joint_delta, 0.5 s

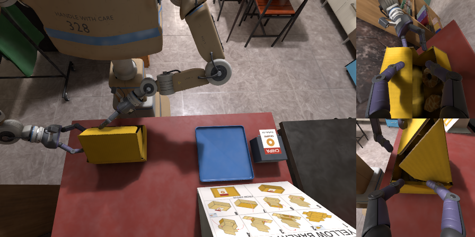R joints 71 42 -101 84 -28 28 136, 405 -123 97, 0 80 -60, 100 0 0, 47, tips 0 -32 146, 0 32 146. L joints 51 32 -102 116 16 -31 82, 354 -35 148, 48 -79 -38, -62 0 -79, 46, tips 0 30 146, 0 -33 148. Torso joints 617. Base. Camera 603 218 800, -37 7 -93, 6 100 5

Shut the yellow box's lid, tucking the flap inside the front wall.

R495495495494500491496503t500502500i500505502 L530504513506438494579454t500476493i500535489 B500500500
